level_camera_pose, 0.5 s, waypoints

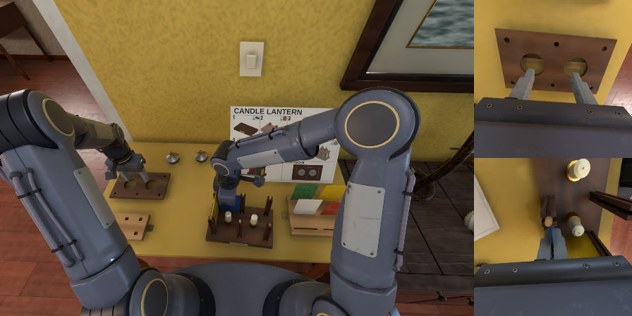R -23 619 316, 0 100 0, -11 0 -99, 2. L -380 655 428, 0 100 0, -100 0 4, 60. Base. Camera 1528, 0 78 62, 100 0 0
R494655329500600500489500401002 L405664357500600500400500504060 B500500500

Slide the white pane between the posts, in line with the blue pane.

R494655329500600500489500401022
